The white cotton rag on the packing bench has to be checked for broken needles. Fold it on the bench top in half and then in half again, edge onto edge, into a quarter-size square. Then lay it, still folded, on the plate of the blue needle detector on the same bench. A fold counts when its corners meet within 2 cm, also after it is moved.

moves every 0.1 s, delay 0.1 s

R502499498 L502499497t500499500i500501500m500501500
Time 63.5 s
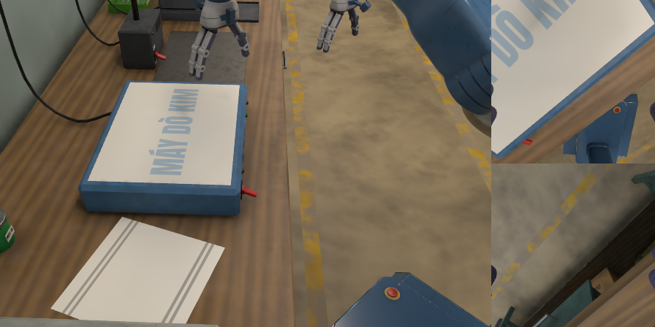C541 R571652564500600500426500432126t500425646i512574647m488574647e619546511 L488630487500600500574500568126t500575645i512426647m488426647e541534430

L496500486500498500500t500488500i500512500m500512500
L489504466500496500500
L484506451500495501500t500489500i500511500m500511500
L483507446500494501500t500492499i500510499m500510499
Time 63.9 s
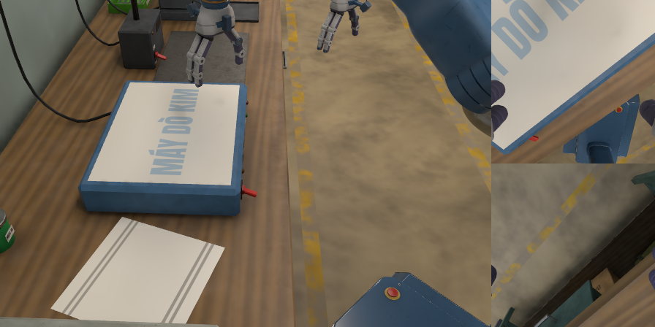C541 R571652564500600500426500432126t500425646i512574647m488574647e619546511 L485631479500600500571500570111t500565646i512437647m488437647e538532426

R502498496 L483507445500494501500t500494500i500511500m500511500
L483507446499494501500t500494500i500511500m500511500
L483507446499494501500t500494500i500512500m500512500
L482507445499493500500t500493500i500512500m500512500
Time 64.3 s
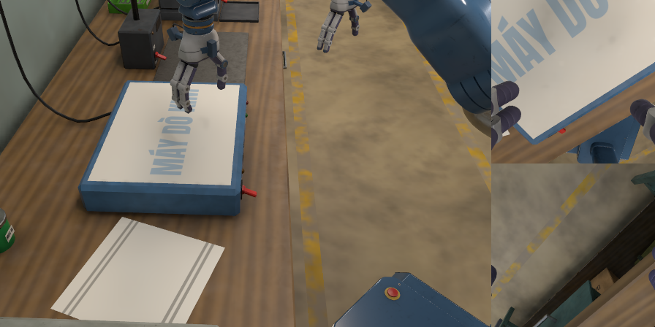C541 R570652564500600500426500432126t500425646i512574647m488574647e619546511 L477635457500600501565500576092t500557646i512449647m488449647e530528410

R502498498 L482506443498493500500t500492500i500512500m500512500
L483506443498494501500t500492500i500512500m500512500
L484506443498494501500t500491500i500512500m500512500
L484506442498493500500t500491500i500512500m500512500
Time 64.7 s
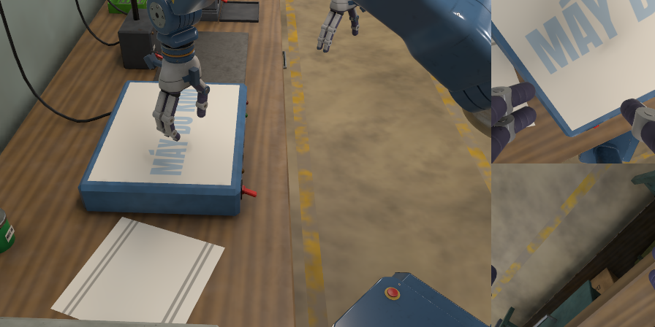C541 R570652564500600500426500432126t500425646i512574647m488574647e619546511 L469639433500600501558500582066t500547646i512464647m488464647e521531384

L483506441498493500500t500491500i500512500m500512500
L484506442498493501500t500489500i500510500m500510500
L484506441498493501500t500488500i500505500m500505500
L486505442498494500500t500488500i500504500m500504500
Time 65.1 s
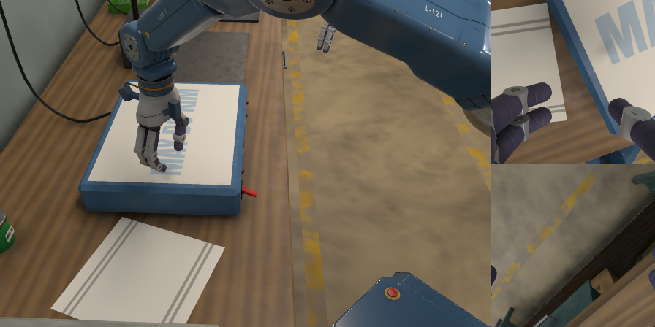C541 R570652564500600500426500432126t500425646i512574647m488574647e619546511 L462642412500600500550500587042t500535646i512476647m488476647e517540362

L487505443498494500500t500491500i500501500m500501500
R502499498 L489506448498494500500t500494498i500507498m500507498
L491507451498495500500t500495500i500501500m500501500
L493507456498496500500t500492498i500506499m500506499
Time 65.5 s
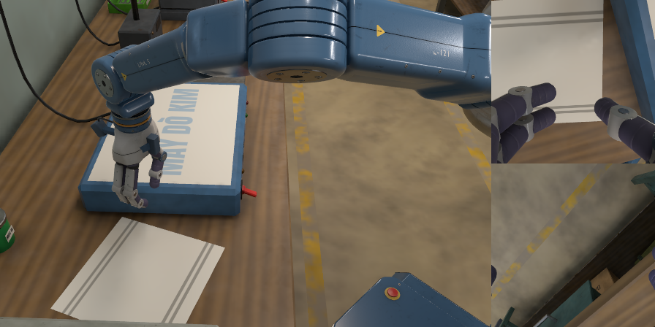C541 R570652564500600500426500432126t500425646i512574647m488574647e619546511 L455647392500600500544500590029t500525645i512480646m488480646e518552347

L494507459498496500500t500485495i500510497m500510497
L496507460499496499500t500500501i500498500m500498500
L496507461499497500500t500504502i500495501m500495501
L496507462499497500500
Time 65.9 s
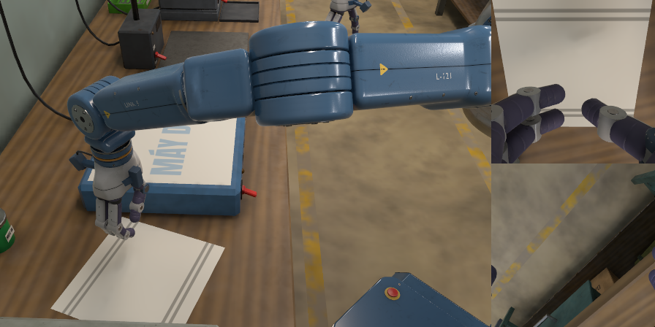C541 R570652564500600500426500432126t500425646i512574647m488574647e619546511 L450652379500600499540501592022t500520645i512482645m488482645e518560341

L497507461499496500500
L497507462499496500500
L500503471
L505498485
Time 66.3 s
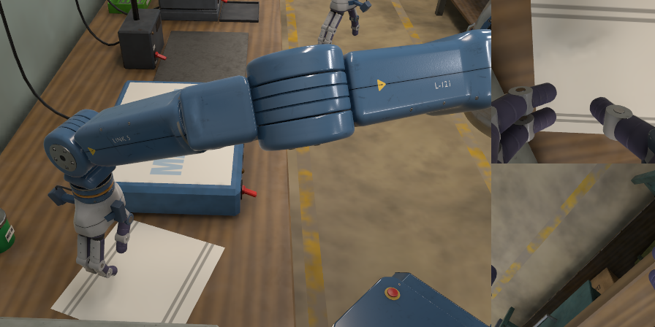C541 R570652564500600500426500432126t500425646i512574647m488574647e619546511 L446656367501600498535501593028t500523646i512478646m488478646e518563340

L508495493
hold
hold
hold
hold
